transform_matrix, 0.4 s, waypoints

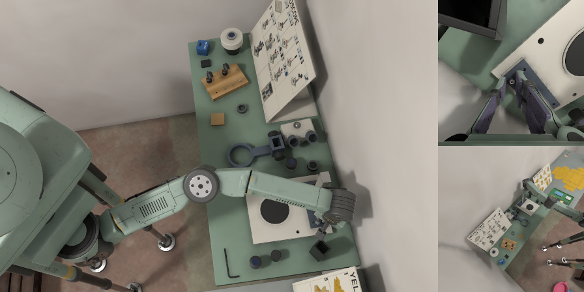R 751 442 50, -6 7 -100, -100 2 6, 18. Base. Camera 735 72 1295, -30 30 -90, 84 54 -10
matrix: -0.026 -0.998 -0.058 0.751 -0.997 0.022 0.071 0.442 -0.070 0.060 -0.996 0.050; gripper: 0.018
base: 0.000 0.000 0.000

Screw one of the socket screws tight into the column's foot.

matrix: 0.716 -0.695 -0.060 0.750 -0.691 -0.719 0.076 0.444 -0.096 -0.013 -0.995 0.051
